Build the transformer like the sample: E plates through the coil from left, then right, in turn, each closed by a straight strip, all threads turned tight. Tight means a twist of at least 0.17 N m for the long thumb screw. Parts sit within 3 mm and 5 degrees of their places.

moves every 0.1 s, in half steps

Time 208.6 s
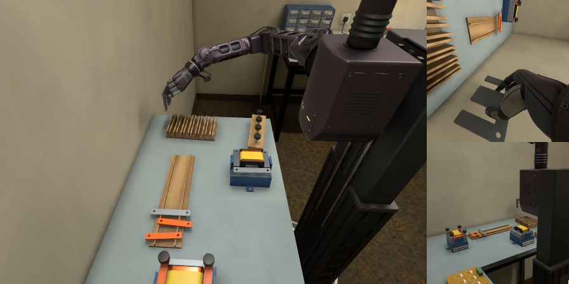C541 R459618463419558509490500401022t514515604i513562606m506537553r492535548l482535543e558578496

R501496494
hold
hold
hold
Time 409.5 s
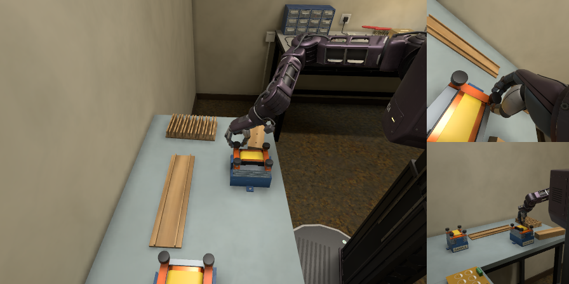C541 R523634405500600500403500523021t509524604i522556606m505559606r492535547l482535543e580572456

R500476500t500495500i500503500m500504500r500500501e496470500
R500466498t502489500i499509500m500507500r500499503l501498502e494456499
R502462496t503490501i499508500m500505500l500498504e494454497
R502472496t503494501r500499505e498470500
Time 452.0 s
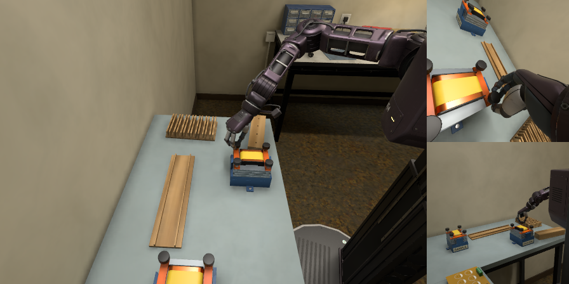C541 R523634406500600500415500448018t507526603i522557605m503555605r491535547l482535543e584563463

R503500492500486500500t503490500i500508500m500508500r500500501l500500501e493488493
R501502494500464500500t505489501i499507500m501510500l501498502e489476489
R498500496502446500500t504493501i498502500m502507500r500499505l500498504
R496498498502434502500m502502500r500499504l500499503e504540502
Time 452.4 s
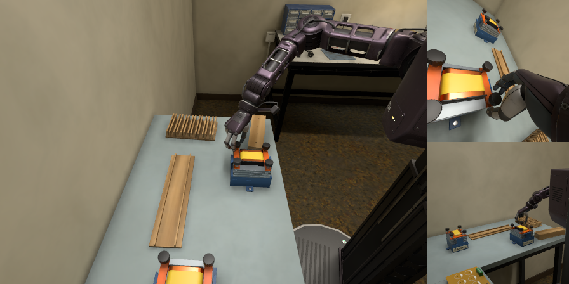C541 R522634405500600500431500428036t512515604i521563605m504564605r491534551l482533546e583560462

R500498498500424500500t501500500m501499500e508584501
R502500500500414500500t501506500i499495500m501496500r500500504l501500504
R502500500500406500500t501505500m500496500
R502498498498406502500t500504500i500495500m500496500
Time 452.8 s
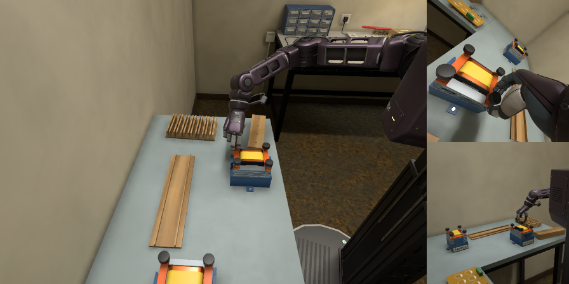C541 R522634406500600500482500402027t513520604i520559605m505560605r491534555l482533550e582575459

R502498498498436500500t500503500i500495500m500496500
R502498502500470500500t500503500i500495500m500496500
Rt500503500i500495500m500496500
R502500502502502502500t500503500i500499499m500496500
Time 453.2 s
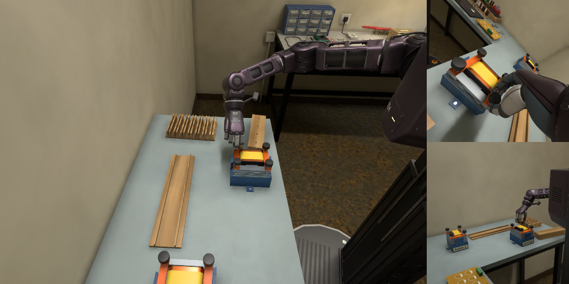C541 R522634406500600499503499400021t513523604i520556606m505557605r491534555l482533550e579577453

R502500500502520502500t500504500i500499499m500501500
R502500500502538500500t500501500i499497499m500499500e520488534
R504500502500550500500t501511497i499491498m500494498r500500499l500500499
R504500500500552500500t503522492i498485496m499487495r500500497l500500498
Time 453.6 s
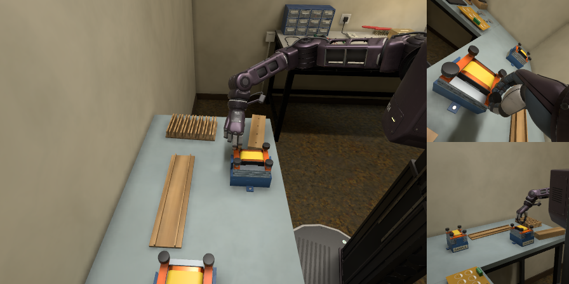C541 R523634406500600500482500402019t512525604i520555605m505557606r491534555l482533550e582575458

R502500500500552500500t504529487i497482494m499483492e519476532
R502500500500552500500l501500498
R500498500500552502500t507528487m499482492r500500498l501500498
R500498502500552502500t509528487r500500498e503454514
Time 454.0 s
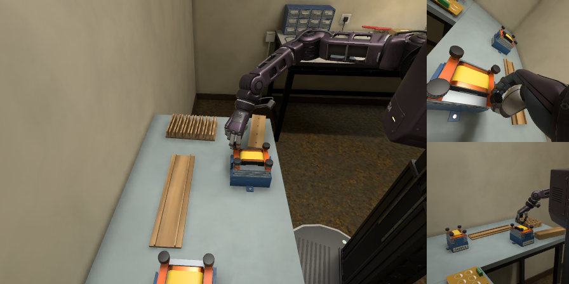C541 R523634405500600500450500413015t507526603i521552605m505557605r492534552l483533547e585570463

R498500502500552500500t511528487r500500498l500500498
R498500502500554500500
R500498502500552500500t515528487r500500498l500500498
R500498502500550500500
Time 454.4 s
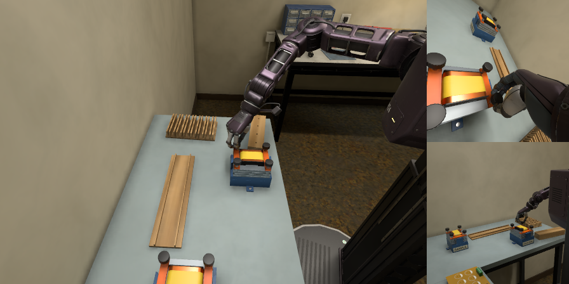C541 R524634405500600499421499438013t504528603i521550605m503557605r492534550l482533545e584562463

R498498504500534500500t518527487m501480491r500501498l500501498
R498498504
Rt519528487
hold
Rt520528486i496486494m497479490r500501499l500501499
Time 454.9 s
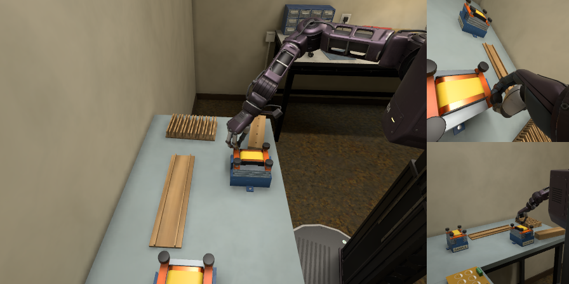C541 R523634405500600499416499446014t504528603i522550605m507557605r492535548l482534543e584562463

Rt511515495i497493497m498489496
R498498502t499500500i499500500m502500500r500499500l500499500
R496498500t499498500i500502500m505503500r500499501l500499501
Rt500496500i500504500m501504500
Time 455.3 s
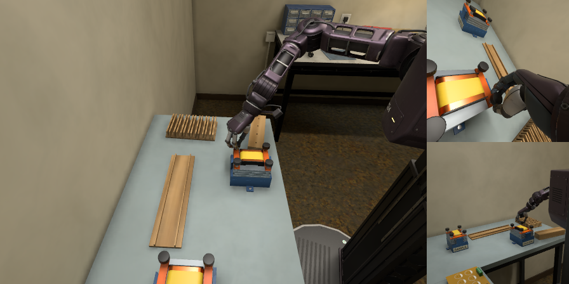C541 R523634405500600499415499447016t503526603i522552605m505559606r492535548l482534543e584562463

R496492498t501499500i500501500m501501500
R498478498t501497500i500501500m501503500
R500466498t504490501i499510500m500507500r500500502l500500502
R502462498t506490501i498510500m499504500r500499505l501500503
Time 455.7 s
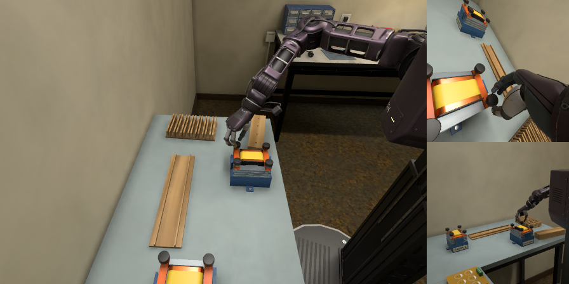C541 R522632405500600499415499447023t504523603i522555605m507562606r492534549l481534544e584560463

R502470496t506493501
R502484496t504497501r500500503l501498503
Rt503499500r500500502l500499502
Rt502500500l500499502
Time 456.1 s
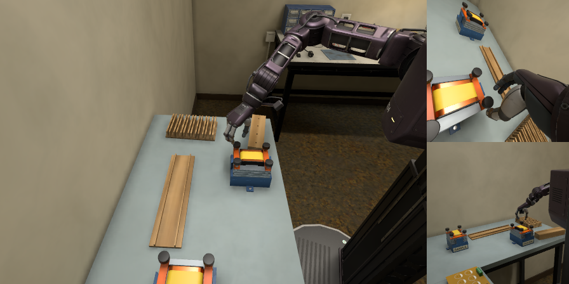C541 R523627405500600499415499447038t512514604i520565605m506565606r492533554l482532549e585558464

Rr500500502
R502500496502498500500t501499500i500501500l500500501
R501500486502484500500
R499500474500466500500l500501501
R498500462500448500500
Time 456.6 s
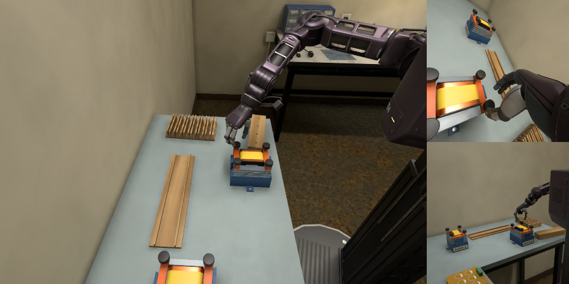C541 R523627402500600500424500435039t513513604i520565605m506565606r492534556l482533550e583557462

R497500456500438500500
R497500452500432502500
R499500452500432502500
R499500452500432502500
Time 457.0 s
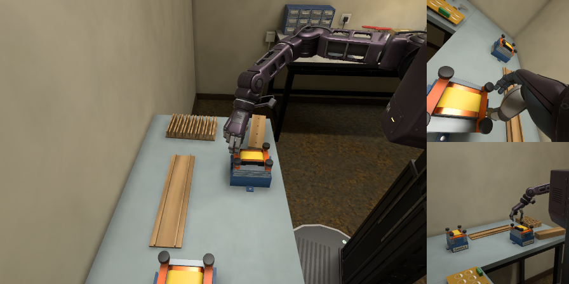C541 R522627394500600500460500409039t513513604i520565605m506565606r492534556l482533550e580565457

R499500454500432500500
R499504456500436500500
R500508462500446500500e475520438
R501524476500466502500e483518455
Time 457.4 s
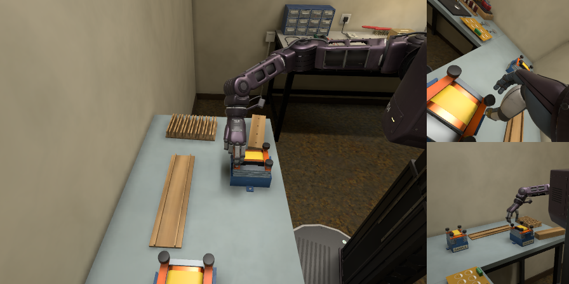C541 R521628387500600499495499400039t513513604i520565605m506565606r492534556l482533550e574573445

R501536488500482502500
R502532496
hold
hold
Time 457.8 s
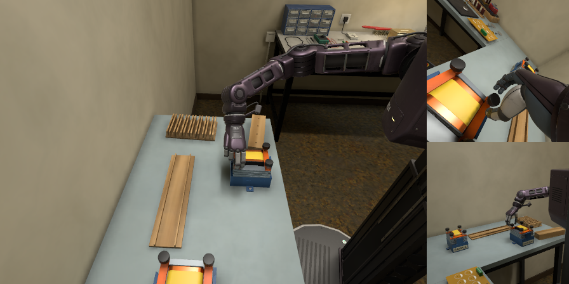C541 R521633385500600499503499400039t513513604i520565605m506565606r492534556l482533550e573576441

hold
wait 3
R502504500502500500500t500505500i500495500m500494499
R500506502
R500506502i500495500m500495500
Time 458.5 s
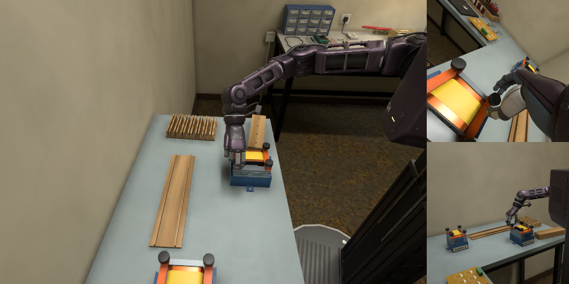C541 R521634385500600500503500400034t513516604i520563605m506562605r492534556l482533550e573576441

Rt500504500i500495500m500496500
R502500500i500495500m500495500
R502498500t500503500i500495500m500495500
Rt500504500i500495500m499500500
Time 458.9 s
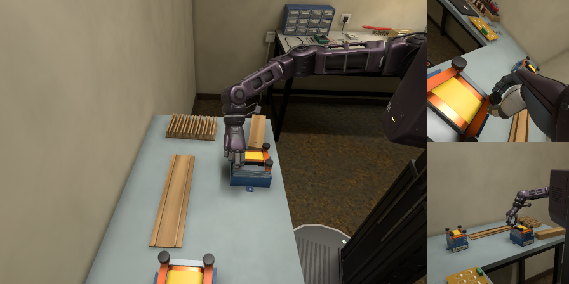C541 R521634386500600500503500400024t513520604i520557605m506557606r492534556l482533550e573576441

R502498500502504500500i499500500m500501500
R502500502500520500500t500504500
R502500500500538500500t500504500
R504498500500548500500
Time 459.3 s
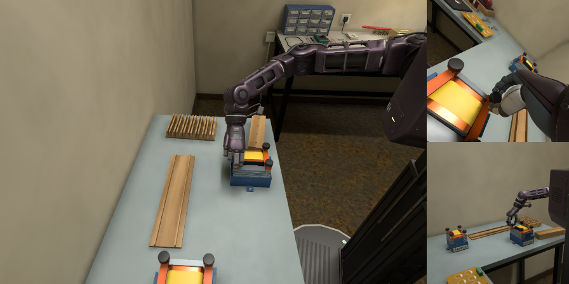C541 R521634386500600500491500400021t513524604i520558606m506559606r492534556l482533550e575575445

R504498498500550500500t499500500i500498499m500498499e510470533
R504498498500550500500t501511497i499492498m499492497r500500499l500500499
R502500498500552500500t503522491i499487496m499486495r500500497l500500498
R502498498500552502500t505530486i498483495m499483493l501500498
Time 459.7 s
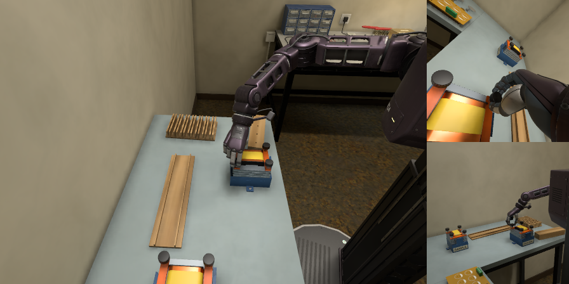C541 R522634386500600501458501409018t511526604i520555605m505558605r492534554l482533549e576569450

R502498500500552500500i498485495r500500497l501500498
R500498498500552500500m499483493l501500498
R500498498500552500500t509528486r500500498l500500498e498480498
R500498498500552500500r500500498l500500498
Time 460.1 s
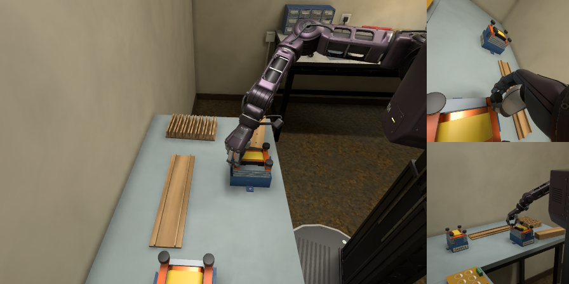C541 R522634385500600501430501429015t507528603i521553605m505558605r492533551l483533547e575560449

R500498500500550500500t513529486m500482492r500500498l500500498
R498498500500534500500
Rt514528486i496487495r500501498l500501498
hold
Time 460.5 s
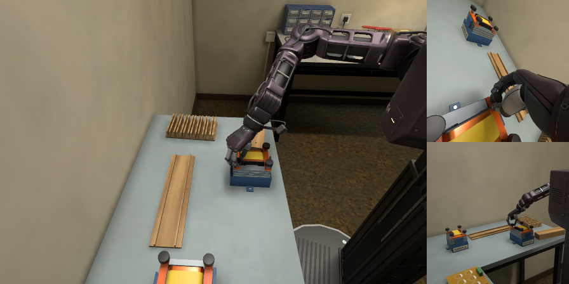C541 R522634385500600500415500447015t507528603i522553605m507558605r492534549l482533544e575563450

hold
R498498500t508515495i498493498m498490497
Rt500501500i501500500m500499500r500499501l500499501
R496498498t500498500i501502500m500502500
R496498498502498500500t500497500i500504500m501504500
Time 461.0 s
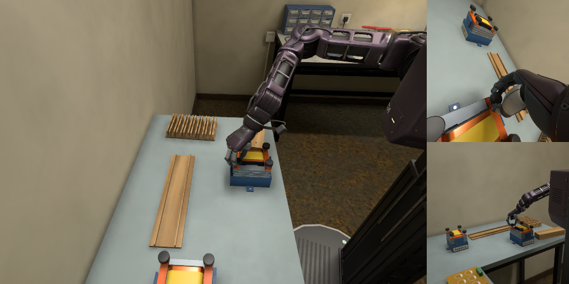C541 R522634385500600500415500447019t506525604i523554605m507559606r492533549l482533544e575563449

R498500498502476500500t502490500i499509500m500508499r500500501l500500501
R500500498500452500500t505490500i499509500m499504499r500500502l500500503
R500498496500438500500t505493501i498505501m499500500r499501504
R498498496500432500500t504497500i498501500e507546507
